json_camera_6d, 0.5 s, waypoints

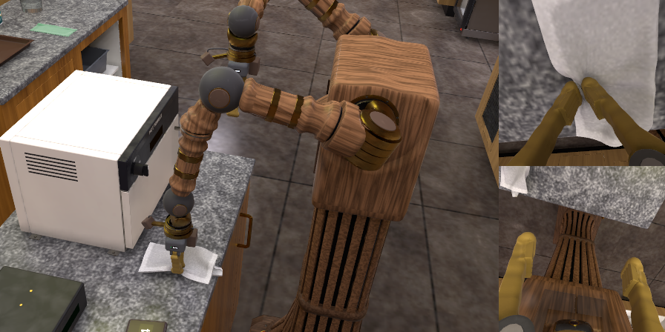R -29 -165 1311, -8 81 59, 19 -56 80, 100. L -181 254 1309, -8 83 56, 10 -55 83, 3. Camera 1007, 8 -81 -58
{"right": {"position": [-0.029, -0.165, 1.311], "rotation": [-0.978, -0.173, 0.113, 0.193, -0.565, 0.802], "gripper": 0.100}, "left": {"position": [-0.181, 0.254, 1.309], "rotation": [-0.992, -0.124, 0.036, 0.099, -0.551, 0.829], "gripper": 0.003}}

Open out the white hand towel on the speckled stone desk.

{"right": {"position": [-0.029, -0.165, 1.311], "rotation": [-0.978, -0.174, 0.112, 0.193, -0.564, 0.803], "gripper": 0.100}, "left": {"position": [-0.178, 0.233, 1.298], "rotation": [-0.991, -0.128, 0.027, 0.080, -0.429, 0.900], "gripper": 0.000}}
